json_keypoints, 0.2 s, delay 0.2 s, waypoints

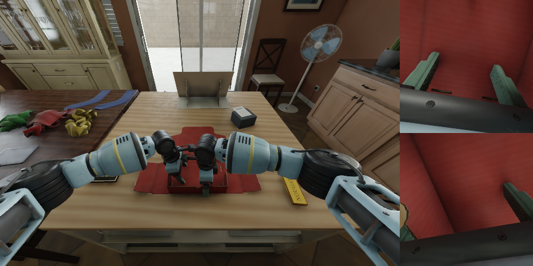R 490 -24 18, -5 -1 -100, 100 -2 -5, 104. L 534 76 17, 0 -27 -96, -100 1 0, 77. Base. Head 0 42. Camera 203 0 559, 74 0 -67, 0 -100 0
{"right": {"points": [496.1, -22.8, 138.0, 428.4, -23.0, 21.2, 552.2, -25.0, 15.2]}, "left": {"points": [534.3, 108.1, 132.4, 486.0, 76.2, 16.7, 582.8, 74.9, 17.1]}, "base": [0.0, 0.0, 0.000], "head": [0.001, 0.733]}

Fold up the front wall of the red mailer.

{"right": {"points": [494.0, -24.3, 124.1, 427.1, -24.5, 6.9, 550.4, -26.7, 1.5]}, "left": {"points": [528.9, 107.9, 116.8, 479.6, 77.3, 0.8, 577.9, 75.3, 1.2]}, "base": [0.0, 0.3, 0.000], "head": [-0.001, 0.734]}
